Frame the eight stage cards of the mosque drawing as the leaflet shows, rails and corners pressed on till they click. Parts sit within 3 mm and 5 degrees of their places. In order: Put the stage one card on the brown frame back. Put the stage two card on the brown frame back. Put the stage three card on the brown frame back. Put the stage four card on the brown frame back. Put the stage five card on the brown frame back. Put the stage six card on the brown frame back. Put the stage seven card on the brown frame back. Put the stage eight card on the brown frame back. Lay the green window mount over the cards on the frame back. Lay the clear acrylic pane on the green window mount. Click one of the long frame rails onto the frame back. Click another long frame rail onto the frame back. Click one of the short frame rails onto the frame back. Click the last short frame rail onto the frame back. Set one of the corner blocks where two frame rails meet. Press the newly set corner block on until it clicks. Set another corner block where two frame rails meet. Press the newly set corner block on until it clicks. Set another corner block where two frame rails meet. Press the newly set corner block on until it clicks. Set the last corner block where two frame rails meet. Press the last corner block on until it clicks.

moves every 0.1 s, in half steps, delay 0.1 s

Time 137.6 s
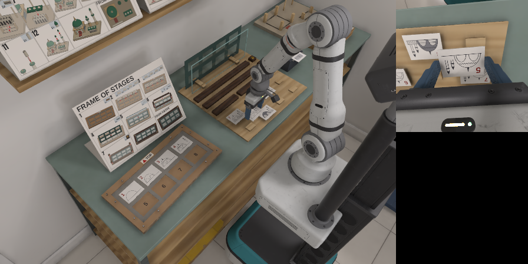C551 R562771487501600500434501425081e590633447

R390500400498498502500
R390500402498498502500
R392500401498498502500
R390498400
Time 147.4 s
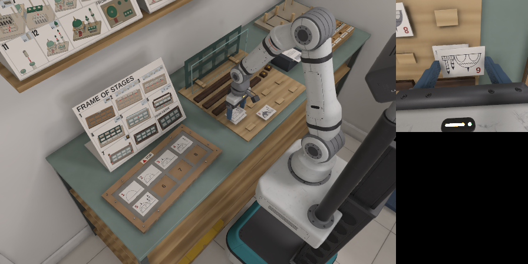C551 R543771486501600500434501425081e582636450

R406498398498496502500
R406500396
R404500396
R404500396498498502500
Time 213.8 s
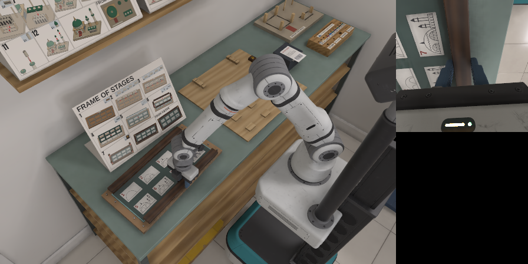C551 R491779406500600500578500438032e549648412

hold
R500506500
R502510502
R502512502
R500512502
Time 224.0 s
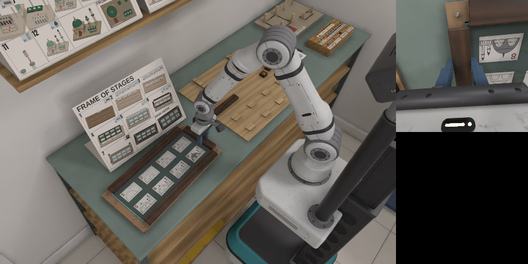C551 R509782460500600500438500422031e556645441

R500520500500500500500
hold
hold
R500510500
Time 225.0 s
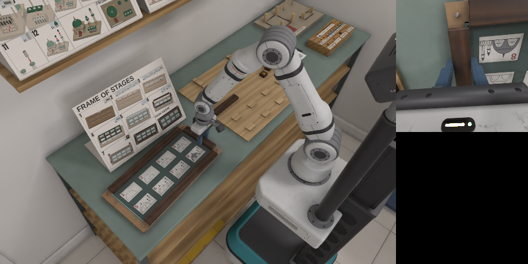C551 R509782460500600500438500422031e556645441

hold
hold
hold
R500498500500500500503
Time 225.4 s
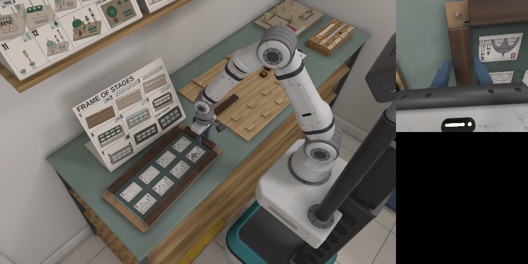C551 R509782460500600500438500422041e557645441

R502480500
R502462504500498500500
R512452519500490500500
R520456538500478500500
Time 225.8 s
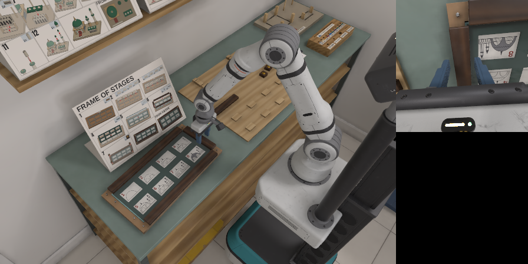C551 R510778460500600500438500421044e559643440

R535470562500460500500
R543484582500444500500
R548494589500436498500
R548500589502432498500
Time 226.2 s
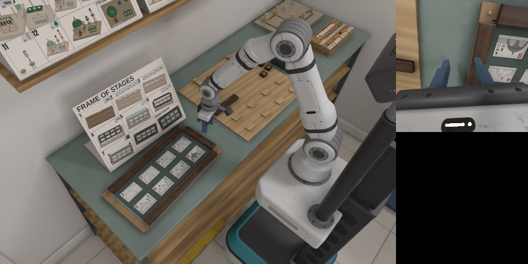C551 R515772471499600500460499408044e566640443

R546502583502430500500
R545500581502430500500
R543500580502430500500
R543500578502430498500
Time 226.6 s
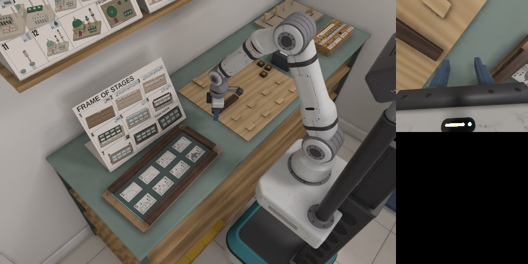C551 R524772489499600500506500400044e570641452

R543500580502430498500
R545500581500432500500
R543502580500438500500
R540506572502450500500
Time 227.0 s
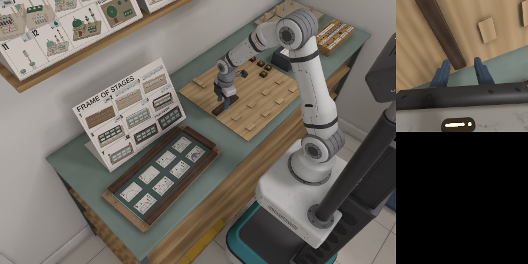C551 R533772505500600500552500415044e574643460

R531512557502466500500
R521512542502482500500
R512508521500492498500
R505502508
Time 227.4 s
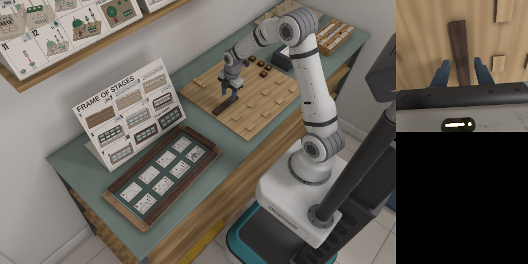C551 R539774517500600500572500431044e576646467

hold
hold
R500518498
R500534498
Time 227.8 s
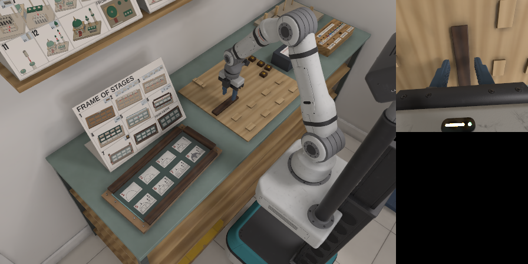C551 R540774518500600500573500432044e576646467

R500542498
R500536500
R500530500
R500524500502500502475
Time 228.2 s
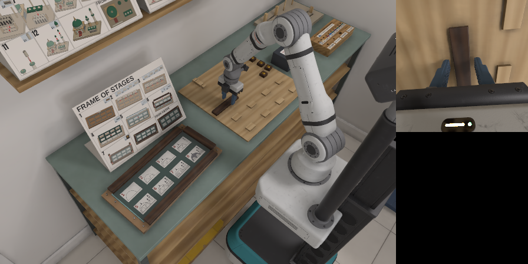C551 R540782517500600499573499432044e573649471

hold
R502504498500500500500
hold
R500500500
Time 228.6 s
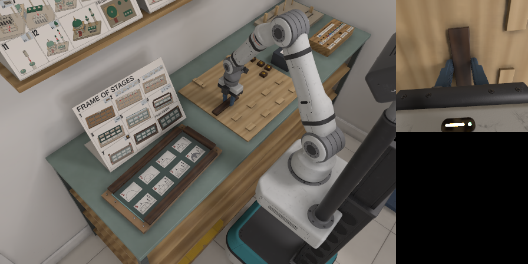C551 R540784517500600500573500432032e572651472

hold
R500496500
R500478500
R498458496
R483442476500504500500
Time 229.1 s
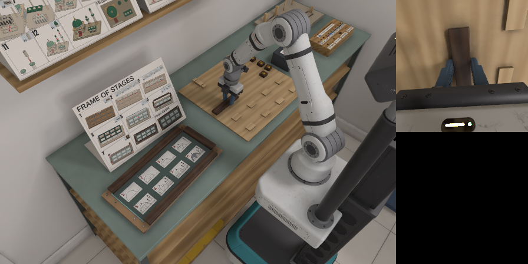C551 R540782518500600500573500432031e573650471

R466440451500512500500
R445452422500520500500
R429468401500526500500
R419482388498528500500
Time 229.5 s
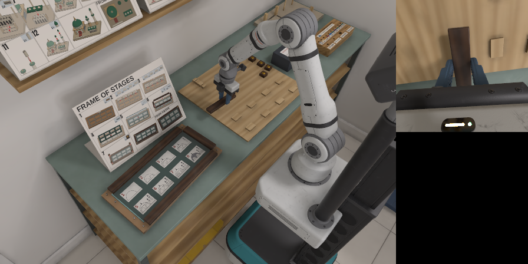C551 R532771506500600501566500425031e574644462

R417490385498530500500
R417494385498534502500
R417498385498536502500
R419500384498536502500
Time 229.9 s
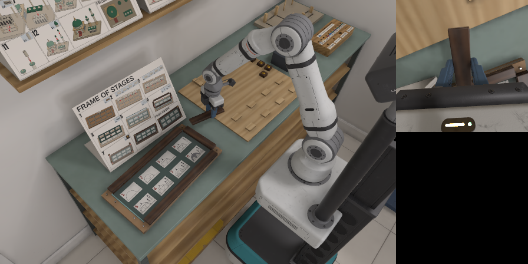C551 R516769483500600501548500412031e568641449

R419500384498536500500
R417498385498538500500
R415498385498540500500
R417498385500542502500
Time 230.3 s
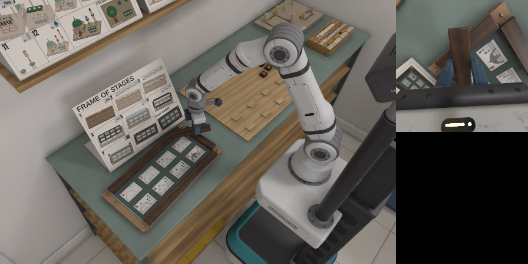C551 R500769460501600500524500403031e561642439

R417500385500542502500
R417500385498542502500
R417500385498540500500
R417498385498540500500
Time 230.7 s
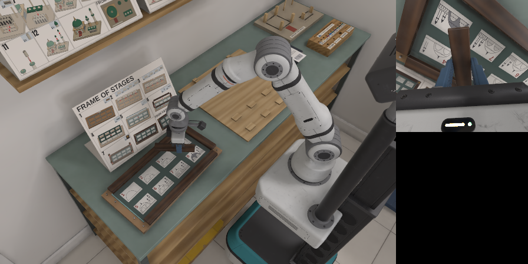C551 R484769437500600501495501400031e552646428

R417498385498538502500
R417498387498538502500
R419500386498536502500
R417502385498536500500
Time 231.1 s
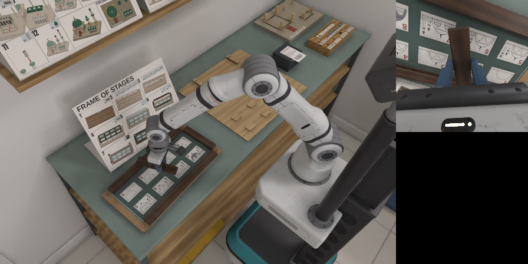C551 R468768414500600500469500405031e543653418

R419502384500534500500
R419506386500532502500
R421512388498528502500
R429528401498524502500
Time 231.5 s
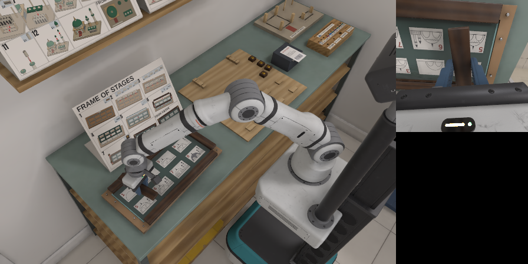C551 R452769390500600501448501415031e533665406

R441540420498520500500
R464548452500512502500
R484544480
R498528496
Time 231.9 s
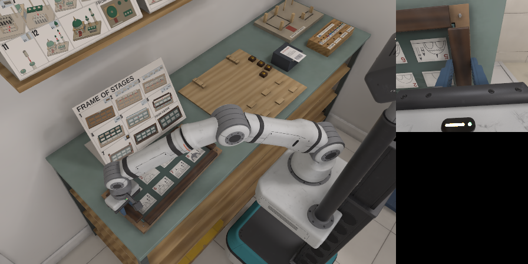C551 R442777376500600501438501422031e525680397

R500510502498500500500
hold
hold
hold
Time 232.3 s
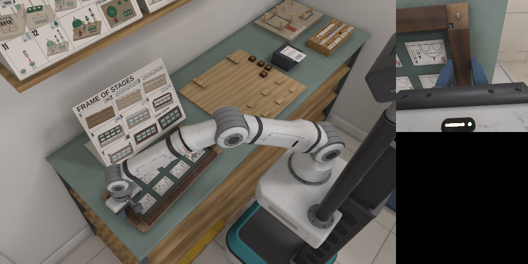C551 R441780376500600500438500422031e524682397

R498504500
R498510502
R498514502
R500514500
R500516500
